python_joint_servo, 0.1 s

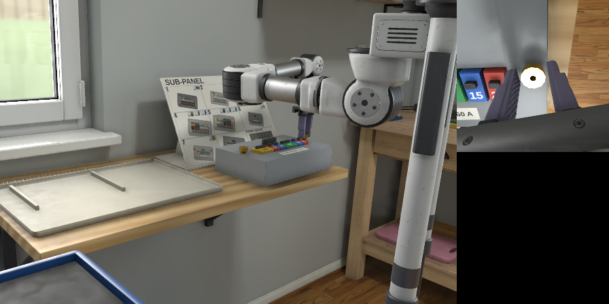R joints 7 90 84 101 89 97 -100, 520 -425 97, 0 2 -100, -14 -99 -2, 32. Torso joints 639. Base. Camera 58 1036 407, 44 -87 -24, -89 -46 4
arm.servo_j([0.117, 1.567, 1.464, 1.759, 1.553, 1.692, -1.737])
arm.gripper.move(0.032)
torso.move(0.639)
base.move(0.000, 0.000, 0.000)

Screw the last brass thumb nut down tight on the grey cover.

arm.servo_j([0.118, 1.563, 1.461, 1.758, 1.557, 1.697, -2.243])
